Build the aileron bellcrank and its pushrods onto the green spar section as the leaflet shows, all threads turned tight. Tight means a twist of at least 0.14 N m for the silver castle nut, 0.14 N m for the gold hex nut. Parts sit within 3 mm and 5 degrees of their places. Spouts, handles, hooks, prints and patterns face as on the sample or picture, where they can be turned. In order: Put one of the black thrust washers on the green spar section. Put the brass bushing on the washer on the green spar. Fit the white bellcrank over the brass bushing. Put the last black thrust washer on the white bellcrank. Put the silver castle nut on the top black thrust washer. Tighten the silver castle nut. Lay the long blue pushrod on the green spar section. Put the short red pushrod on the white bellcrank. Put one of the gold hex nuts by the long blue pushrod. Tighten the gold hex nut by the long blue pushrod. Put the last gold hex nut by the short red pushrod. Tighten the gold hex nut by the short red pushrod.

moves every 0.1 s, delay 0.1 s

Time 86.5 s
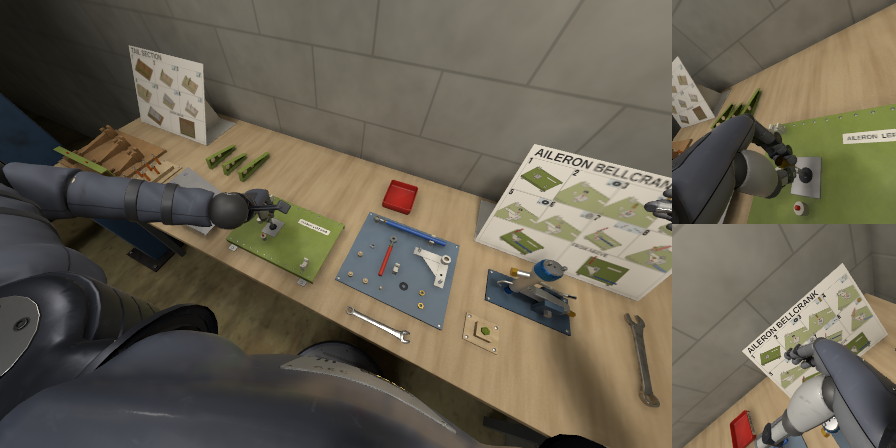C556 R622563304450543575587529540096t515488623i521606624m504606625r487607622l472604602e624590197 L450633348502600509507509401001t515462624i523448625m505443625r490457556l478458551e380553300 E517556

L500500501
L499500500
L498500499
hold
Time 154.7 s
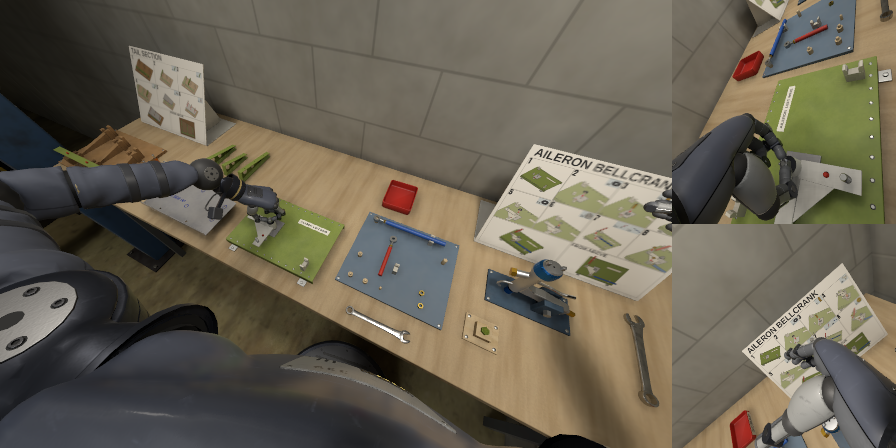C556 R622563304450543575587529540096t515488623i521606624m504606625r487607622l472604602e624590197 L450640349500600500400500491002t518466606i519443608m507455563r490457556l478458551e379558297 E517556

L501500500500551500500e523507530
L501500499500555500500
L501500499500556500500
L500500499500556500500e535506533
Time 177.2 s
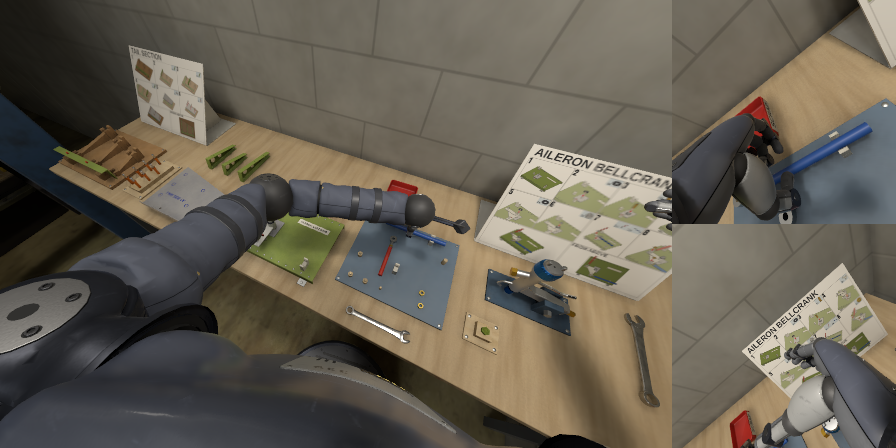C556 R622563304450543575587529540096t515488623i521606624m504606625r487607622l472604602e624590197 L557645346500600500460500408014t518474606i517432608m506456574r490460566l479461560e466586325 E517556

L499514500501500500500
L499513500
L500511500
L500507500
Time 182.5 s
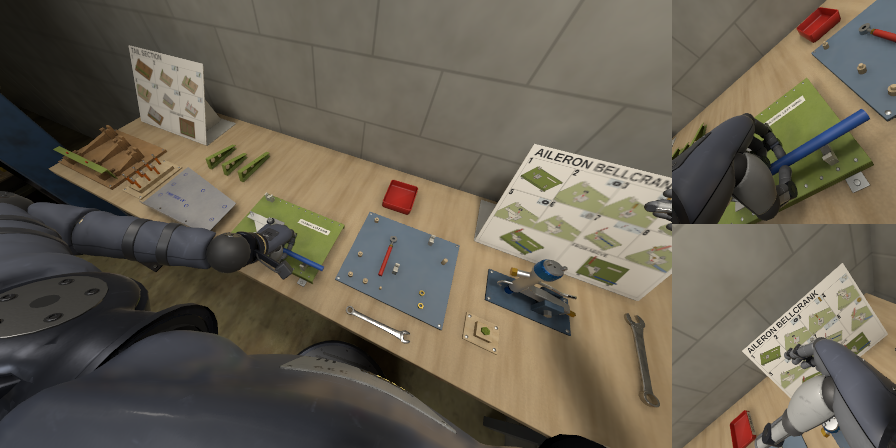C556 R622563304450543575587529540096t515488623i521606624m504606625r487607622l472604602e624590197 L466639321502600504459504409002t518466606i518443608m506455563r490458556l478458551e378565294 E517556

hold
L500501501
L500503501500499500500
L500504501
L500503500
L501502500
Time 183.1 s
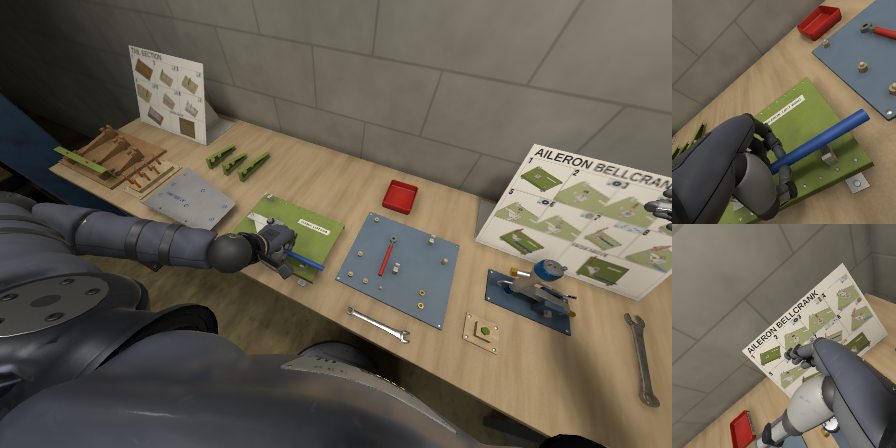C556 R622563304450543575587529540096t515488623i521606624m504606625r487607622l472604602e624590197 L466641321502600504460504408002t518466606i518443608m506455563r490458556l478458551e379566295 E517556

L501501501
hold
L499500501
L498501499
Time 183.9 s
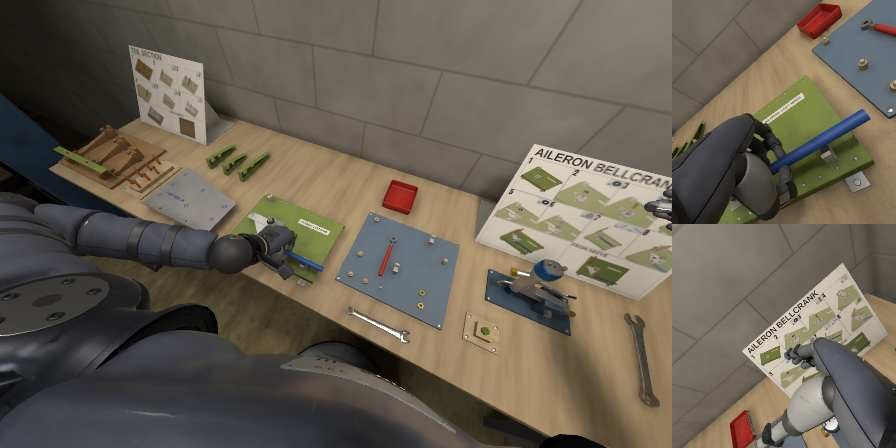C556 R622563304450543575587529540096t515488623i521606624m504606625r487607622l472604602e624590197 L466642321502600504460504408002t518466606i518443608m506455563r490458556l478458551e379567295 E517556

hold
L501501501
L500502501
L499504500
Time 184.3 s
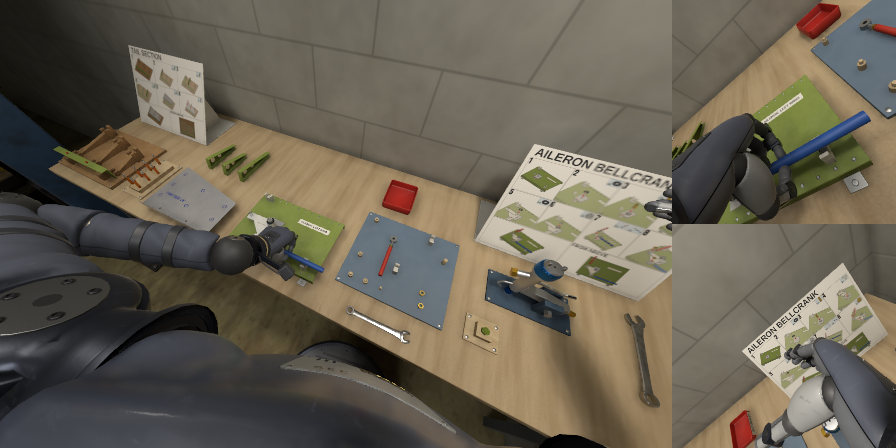C556 R622563304450543575587529540096t515488623i521606624m504606625r487607622l472604602e624590197 L467642321502600504460504408002t518466606i518443608m506455563r490458556l478458551e379567295 E517556

L499507500
L500508500
L500507500
L500504500
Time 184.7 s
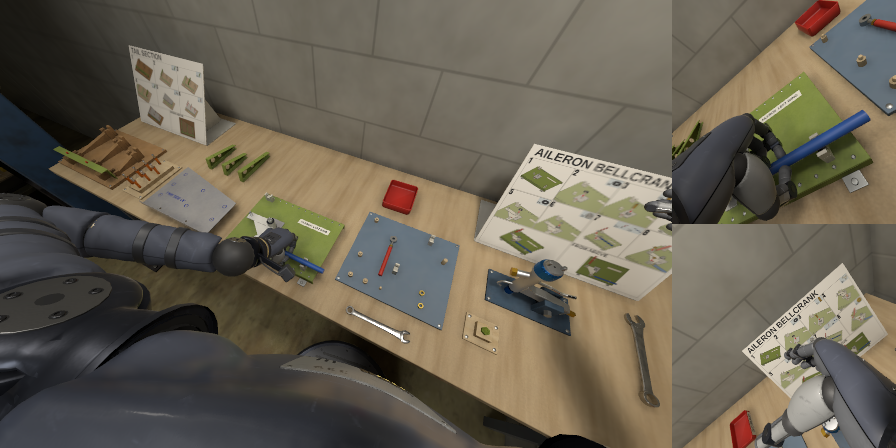C556 R622563304450543575587529540096t515488623i521606624m504606625r487607622l472604602e624590197 L466645321502600504460504408002t518466606i518443608m506455563r490458556l478458551e380568295 E517556

hold
hold
hold
Lt500497499i501503499
Lt499500500i500501500
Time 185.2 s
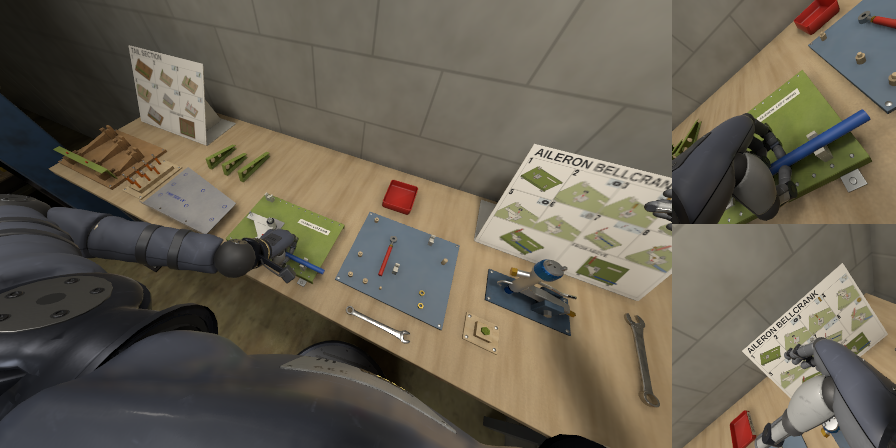C556 R622563304450543575587529540096t515488623i521606624m504606625r487607622l472604602e624590197 L466646321502600504460504408002t518466606i518443608m506455563r490458556l478458551e380569296 E517556

Lt500502500i500499500
Lt500504501i499497499
Lt500504501i499496499
Lt500506501i499493500m500501503r500501502l500501501
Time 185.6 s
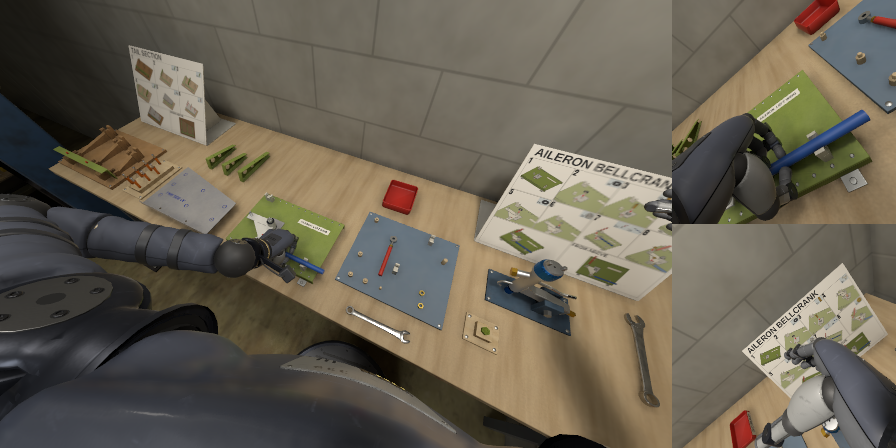C556 R622563304450543575587529540096t515488623i521606624m504606625r487607622l472604602e624590197 L466646321502600504460504408006t517469607i518440608m506455563r490458556l478458551e380569296 E517556

Lt500503499m500501507r501503503l501503503
Lm500502507r500501506l500501504
Lm500501507r500501504l501501503
Lm500500505r500500503l500499504
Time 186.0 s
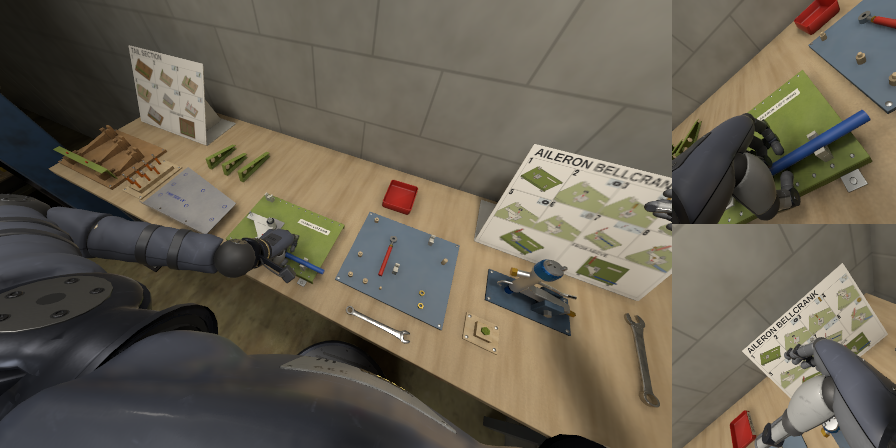C556 R622563304450543575587529540096t515488623i521606624m504606625r487607622l472604602e624590197 L466646321502600504460504408012t517473606i517434608m506457569r490460560l478460554e380569296 E517556

L500497500m500499504r500500502l501501504
L501490500r500500502l501501504
L505486500500503500500r500500502
L511485501500508500500r500500502
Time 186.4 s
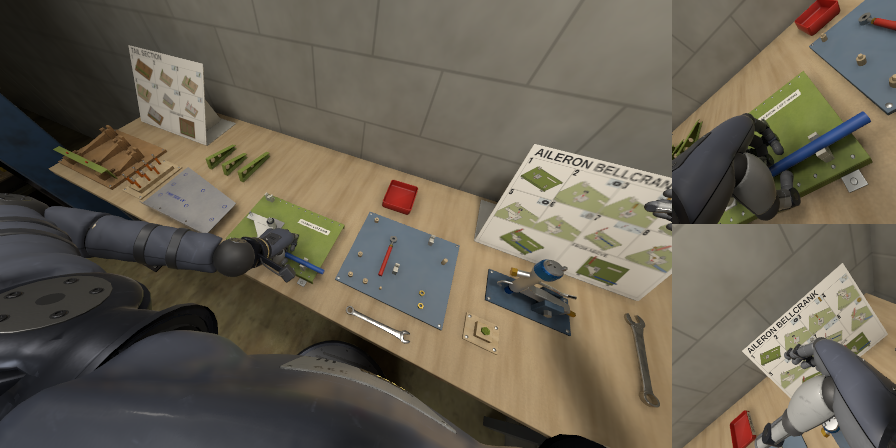C556 R622563304450543575587529540096t515488623i521606624m504606625r487607622l472604602e624590197 L467643321502600504460504409013t517473606i517434608m506456574r490460563l479461559e380567295 E517556

L521486501500514500500r500500502e508496512
L532487502500520500500
L539489503499524500500
L544493503499526501500
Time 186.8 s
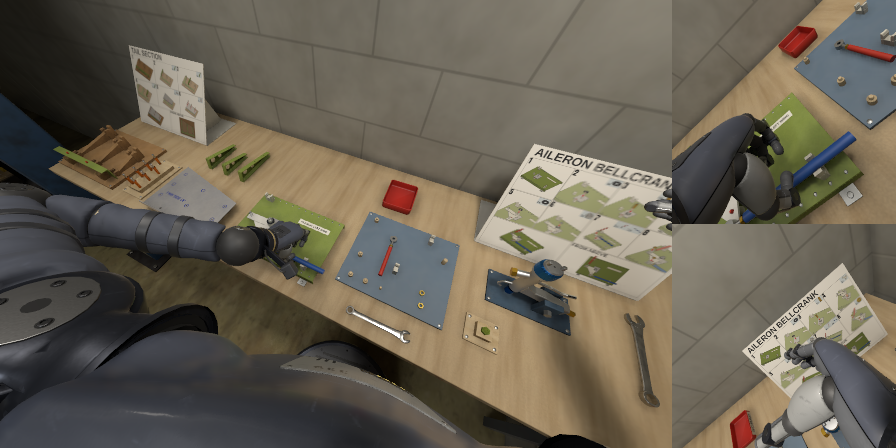C556 R622563304450543575587529540096t515488623i521606624m504606625r487607622l472604602e624590198 L477637322502600503439504421013t517473606i517434608m506456574r490460565l479461559e384567303 E517556

L546496503500527501500
L546498503500527500500
L546500504499528500500e537495533
L547501504499528500500e544491534
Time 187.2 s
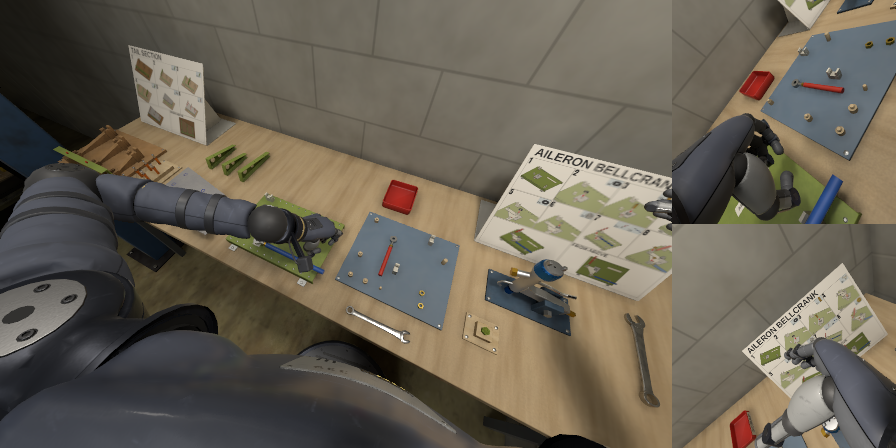C556 R622563304450543575587529540096t515488623i521606624m504606625r487607622l472604602e624590197 L497636323502600501413502451013t517473606i517434608m506456574r490460566l479461559e399567317 E517556

L548501503500528500500e547487533
L547501502500528500500
L546503503500528501500
L546506503500528501500
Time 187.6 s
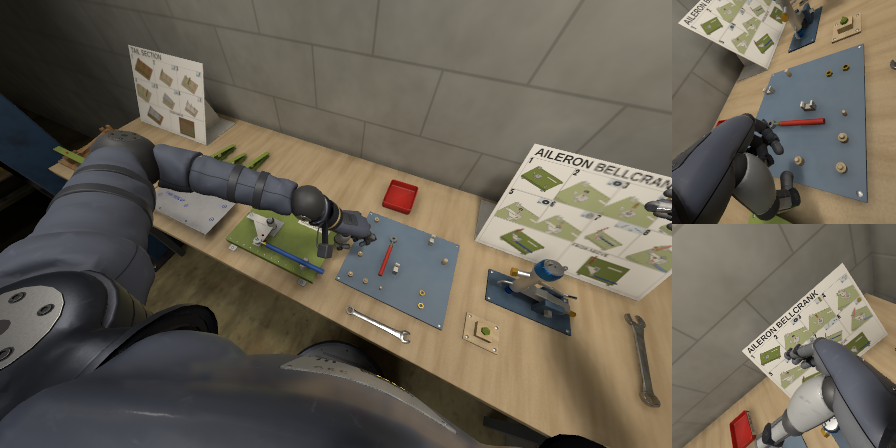C556 R622563304450543575587529540096t515488623i521606624m504606625r487607622l472604602e624590197 L517636325501600500400501491013t517473606i517434608m506456574r490460566l479461559e421560330 E517556

L543510503500526500500
L538512502500524500500
L529512501500520500500
L519510500500514500500
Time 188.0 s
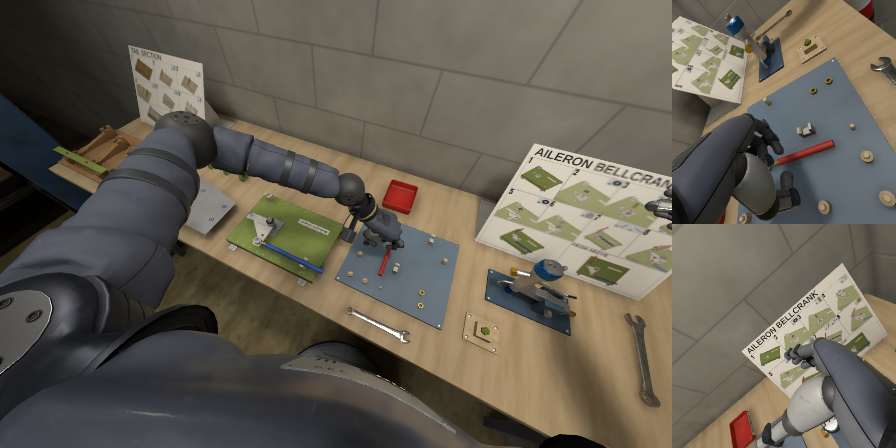C556 R622563304450543575587529540096t515488623i521606624m504606625r487607622l472604602e624590197 L535641326499600500404500528013t517473606i517434608m506456574r490460566l479461559e441563334 E517556

L510506500500508499500
hold
hold
hold
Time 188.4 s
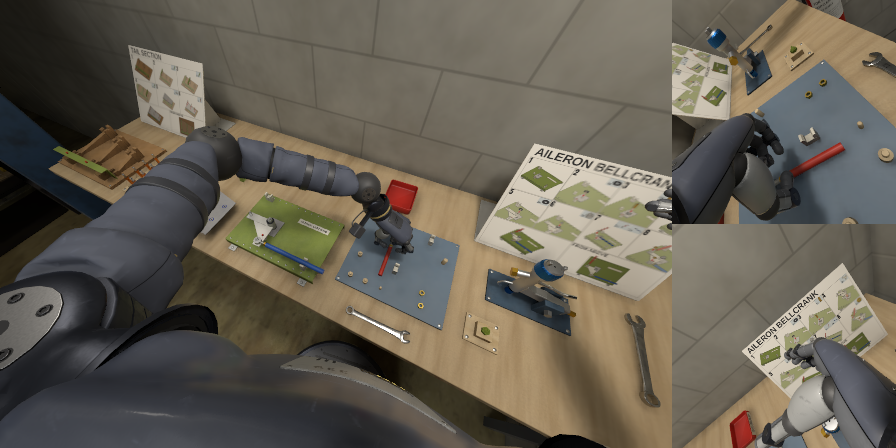C556 R622563304450543575587529540096t515488623i521606624m504606625r487607622l472604602e624590197 L539643326500600500408500538013t517473606i517434608m506456574r490460566l479461559e444566334 E517556

hold
L500505500
L500511499
L499514499
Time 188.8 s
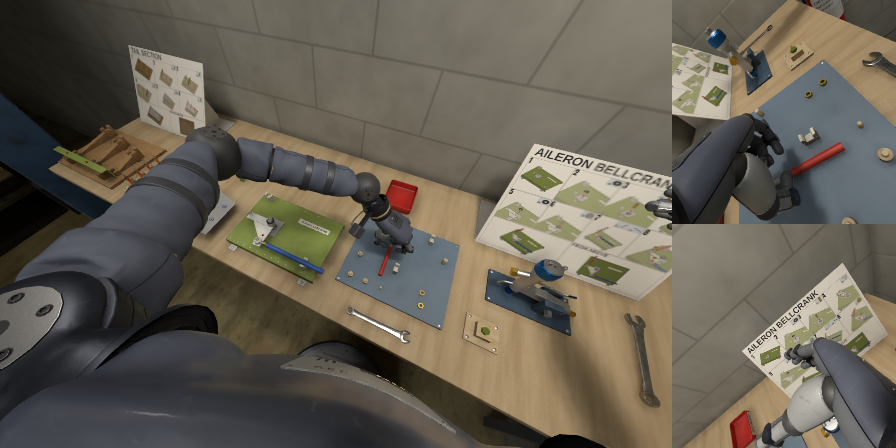C556 R622563304450543575587529540096t515488623i521606624m504606625r487607622l472604602e624590198 L539644327500600500407500538013t517473606i517434608m506456574r490460566l479461559e445568334 E517556

L499514499
L500514500
L500513499
L500511500
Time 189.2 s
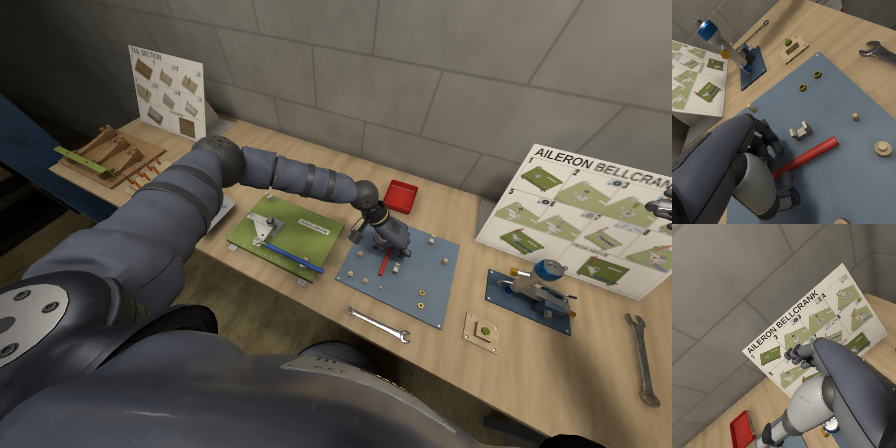C556 R622563304450543575587529540096t515488623i521606624m504606625r487607622l472604602e624590197 L539651326500600500407500538013t517473606i517434608m506456574r490460566l479461559e445572333 E517556

L500509500
L500505500
hold
hold
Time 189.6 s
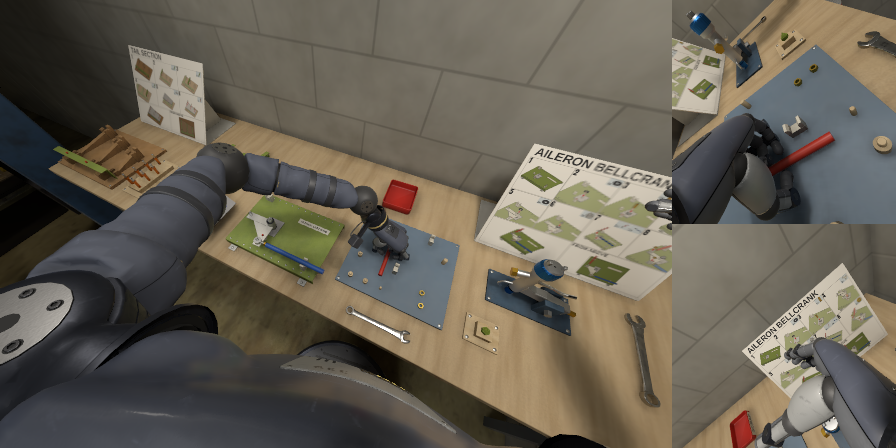C556 R622563304450543575587529540096t515488623i521606624m504606625r487607622l472604602e624590198 L539654326500600500407500538012t517473606i517434608m506456574r490460566l479461559e446574332 E517556

Lt500496500i500504500
Lt500495500i501505500
hold
Li501505500
Li500505500
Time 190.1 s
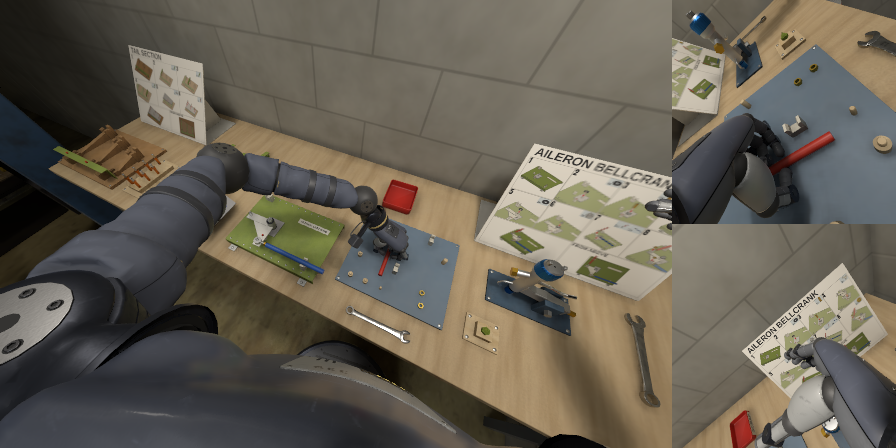C556 R622563304450543575587529540096t515488623i521606624m504606625r487607622l472604602e624590198 L539654326500600500407500538006t517468606i518438608m506456574r490460566l479461559e446574332 E517556

Lt500498500i500505500
Lt500497500i500505500
Lt500496500i501505500
Lt500500499i500501499
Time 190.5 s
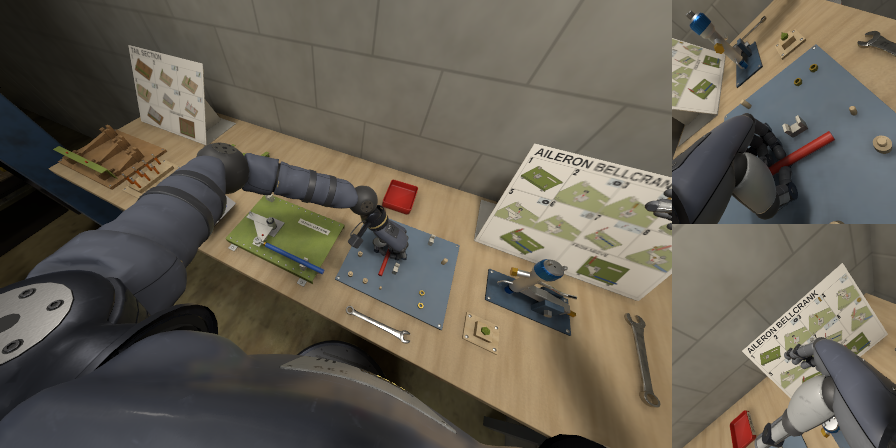C556 R622563304450543575587529540096t515488623i521606624m504606625r487607622l472604602e624590198 L539654326500600500407500538002t517466606i518443608m506456574r490460566l479461559e446573332 E517556

Lt501498498i501503497m500500498r500499498l500499498
Lt501495497i501505496m500500497r500500497l500500497
Lm500500497l501500497
Lt500494498i501506498m500500497r500500497l501500497
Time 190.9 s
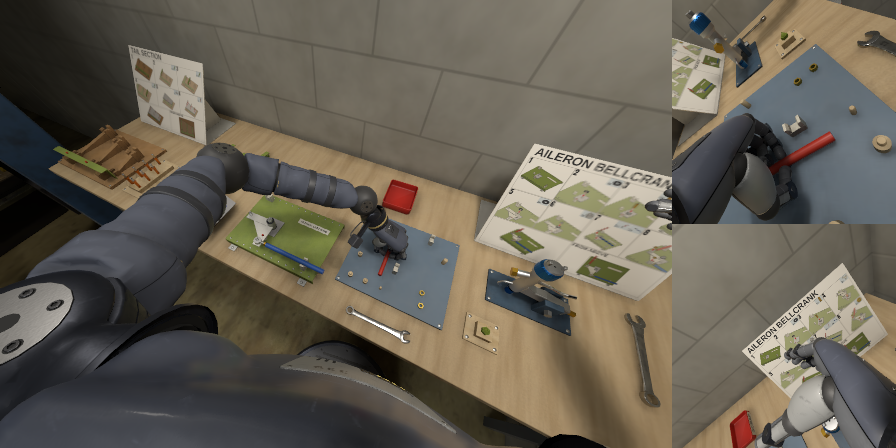C556 R622563304450543575587529540096t515488623i521606624m504606625r487607622l472604602e624590197 L539654326500600500407500538001t518466606i519444607m506456572r490460563l479461557e446573332 E517556

Lm500500497r500500497
Lm500500497l500500498
Lm500500497r500500497l500500498
hold
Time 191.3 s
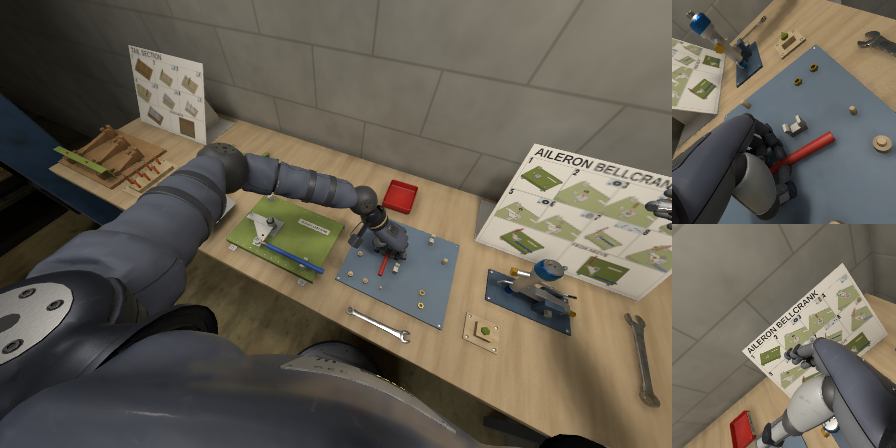C556 R622563304450543575587529540096t515488623i521606624m504606625r487607622l472604602e624590198 L539654326500600500407500538001t518466606i519444608m506456568r490460560l479461555e446573332 E517556

L499499500m500500497r500499497l500499498
L498494501500499500500e498492502
L496488502501496500500m500500497l500499498
L490482505501488501500
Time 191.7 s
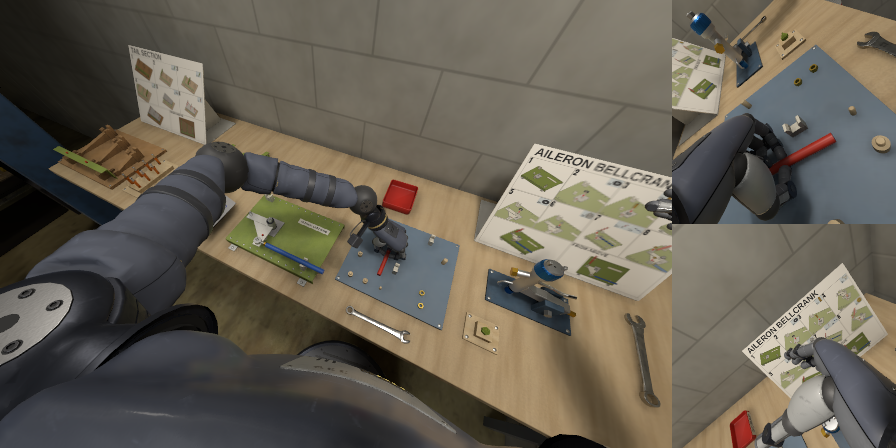C556 R622563304450543575587529540096t515488623i521606624m504606625r487607622l472604602e624590197 L539652327500600500407500537001t517466606i519444608m506456565r490459557l479460552e445570333 E517556

L483480507500480501500t501494497m500499498r499499499l500499499
L477479509500474500500
L473481510499472500500
L470484512499471501500r500498499l500499500
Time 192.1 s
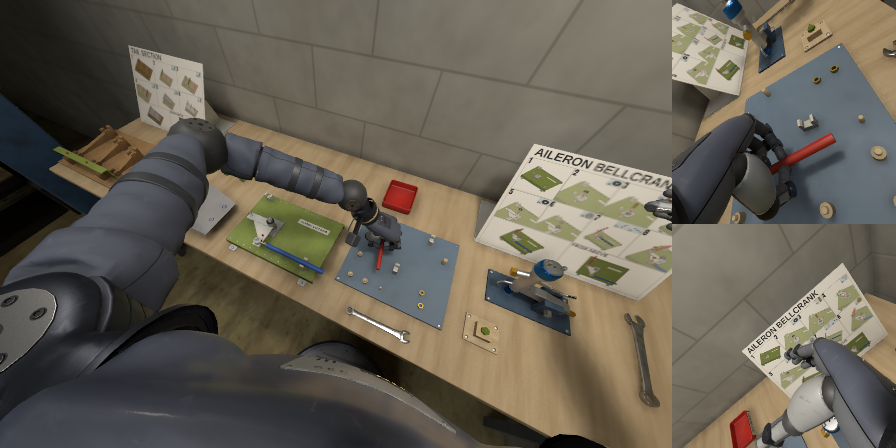C556 R622563304450543575587529540096t515488623i521606624m504606625r487607622l472604602e624590197 L531644330499600501400499507001t518466606i519444608m506455563r490459556l478459551e434559334 E517556

L468488515499469501500
L467492516500469501500
L466495516500469501500
L466497515500469501500
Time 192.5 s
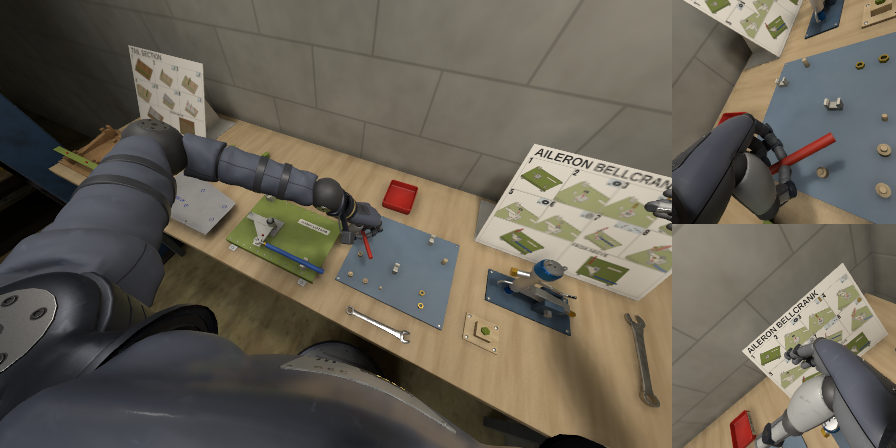C556 R622563304450543575587529540096t515488623i521606624m504606625r487607622l472604602e624590197 L517639336498600499407498463001t518466606i519444608m506455563r490457556l478458551e417564328 E517556

L466498515500469500500
L465498515500470500500e478506487
L465498516499470501500e481502489
L466498516499470501500e485501491
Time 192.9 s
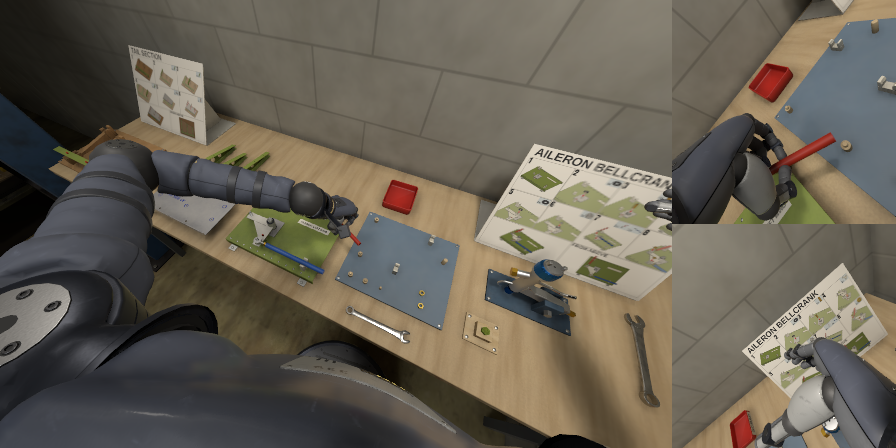C556 R622563304450543575587529540096t515488623i521606624m504606625r487607622l472604602e624590197 L502638343499600498433498425001t518466606i519444608m506455563r490457556l478458551e407567323 E517556

L466499515499470501500e487501492
L465498515500469501500e488502492
L465498515500469501500e490501493
L466498515499470500500e492500494
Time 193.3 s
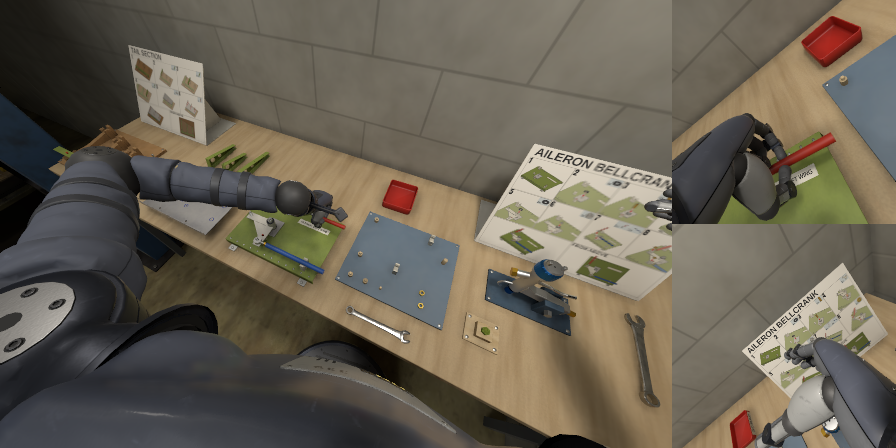C556 R622563304450543575587529540096t515488623i521606624m504606625r487607622l472604602e624590197 L486637349499600497474497404001t518466606i519444608m506455563r490457556l478458551e401567319 E517556

L466498516499470500500e493499495
L465498515499470501500e494499496
L465498515499470501500e496499497
L466498515500470500500
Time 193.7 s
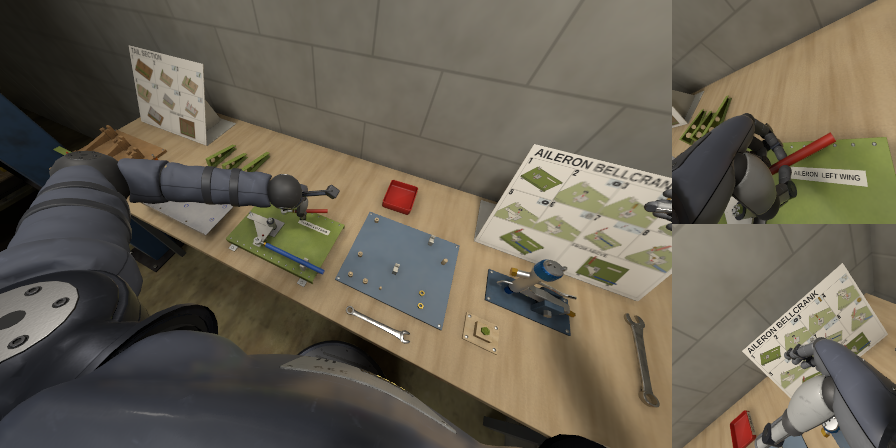C556 R622563304450543575587529540096t515488623i521606624m504606625r487607622l472604602e624590197 L471636356501600495519495402001t518466606i519444608m506455563r490457556l478458551e398567317 E517556

L466498515500470500500
L466498515499471500500
L466499515499471500500
L467501515499471500500
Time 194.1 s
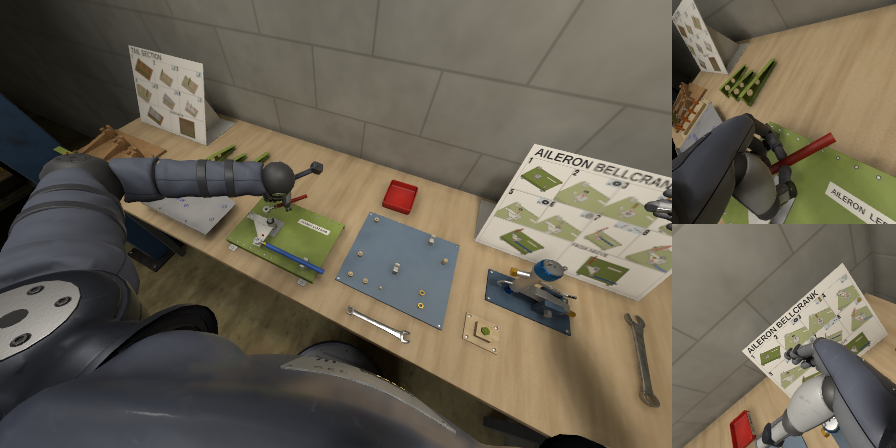C556 R622563304450543575587529540096t515488623i521606624m504606625r487607622l472604602e624590197 L457635362504600495559494420001t518466606i519444608m506455563r490457556l478458551e396567315 E517556

L468502514500472500500e501498501
L471503513500474501500
L475505511500478500500
L482507507499484500500
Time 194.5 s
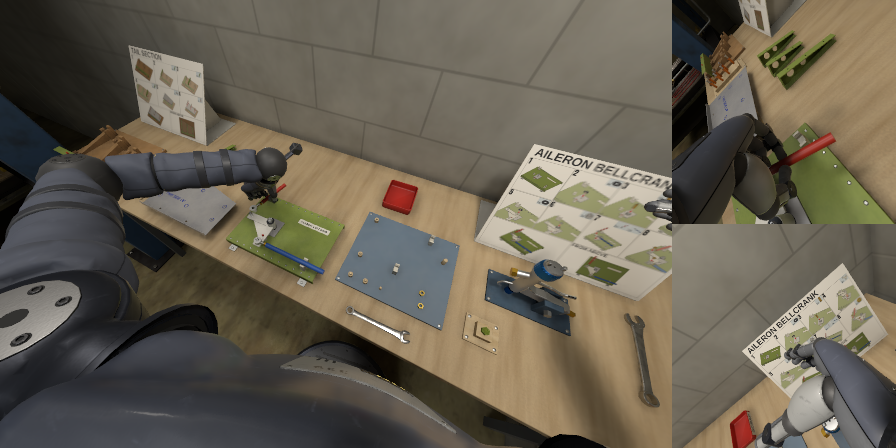C556 R622563304450543575587529540096t515488623i521606624m504606625r487607622l472604602e624590197 L443637368505600497586494450001t518466606i519444608m506455563r490457556l478458551e397567315 E517556

L489507504500490500500
L495505502500495500500
hold
hold
